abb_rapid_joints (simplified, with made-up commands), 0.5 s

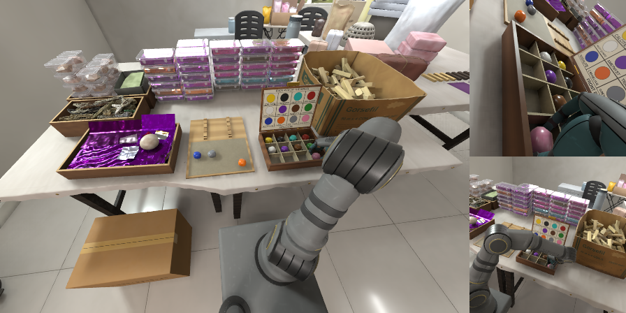R joints 38 18 -19 99 44 76 -116, 370 -241 25, 1 1 -100, 71 70 1, 20, tips 13 17 105, 13 61 105, 5 38 54. Torso joints 309. Base. Camera 14 147 526, 62 -9 -78, -14 -99 0
MoveAbsJ [37.5,18.5,-18.5,98.7,44.1,76.5,-115.6], v10, fine, tool0;
g_MoveTo 19.6;
Set_thumb [12.9,17.2,105.0];
Set_index [12.5,60.8,105.1];
Set_middle [5.2,37.9,53.6];
Set_torso [309.4];
Set_base [0.0,0.0,0.0];

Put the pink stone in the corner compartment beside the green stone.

MoveAbsJ [36.9,16.1,-18.6,96.9,42.8,79.1,-112.3], v20, fine, tool0;
g_MoveTo 23.5;
Set_thumb [13.8,14.6,104.0];
Set_index [13.4,65.8,105.0];
Set_middle [5.2,37.9,54.2];
